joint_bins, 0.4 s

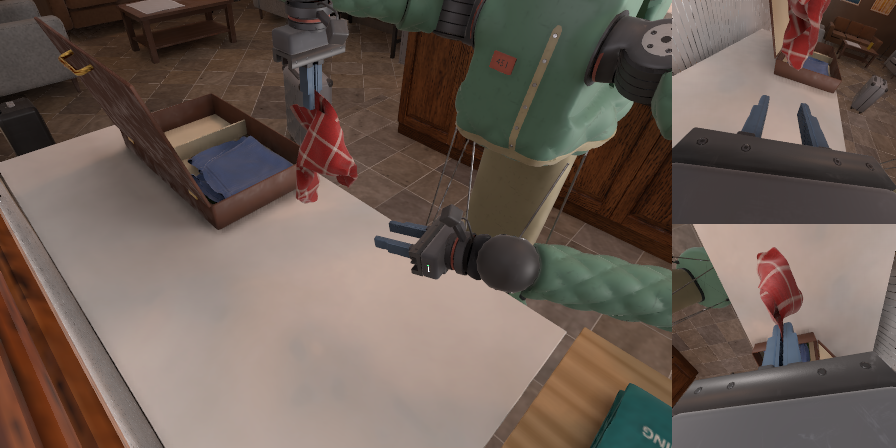R joints 103 39 -83 106 104 -101 -20, 720 -105 428, 0 0 -100, 100 -1 0, 2. L joints 55 56 -64 117 120 -31 -51, 703 80 231, 17 -95 -27, -99 -17 0, 40. Torso joints 684. Base. Camera 1146 394 736, -52 -53 -67, -72 69 1

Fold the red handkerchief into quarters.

128 128 128 128 128 128 128 0 128 128 128 128 128 128 128 93 128 128 128 128
